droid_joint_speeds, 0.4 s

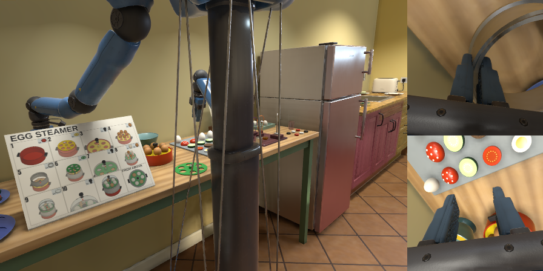R joints 8 -4 135 0 -115 -83, 418 -263 198, 29 -4 -96, -92 25 -29, 47. L joints 21 44 48 0 -92 27, 639 431 110, 0 0 -100, -75 66 0, 12. Torso joints 809. Base. Camera -667 567 446, 75 -61 -25, -64 -77 -5

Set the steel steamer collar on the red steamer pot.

[-0.01, 0.01, -0.01, 0.00, 0.00, 0.01, 0.51, 0.01, 0.01, 0.58, 0.00, -0.59, -0.01, 1.00, 0.000, 0.000, 0.000, 0.000]
